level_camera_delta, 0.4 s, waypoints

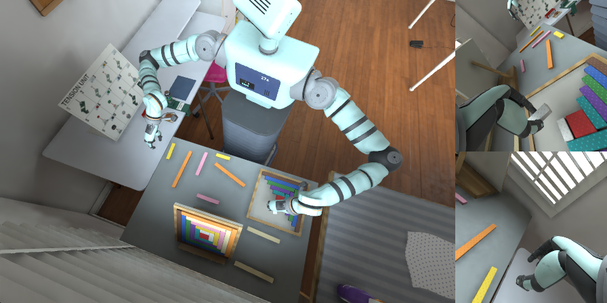R -314 808 401, 0 100 1, -51 1 -86, 18, tips 12 18 105, 12 61 106, 6 36 62. L 193 866 132, 11 99 -1, 99 -11 -2, 6, tips 13 -25 104, 14 -51 105, 6 -38 53. Base. Camera 940, 0 91 41, 100 0 0

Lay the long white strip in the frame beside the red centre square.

R500500500500500500500t500499500i500500500m500500500 L495529541500533499494t501491498i501508497m500501501
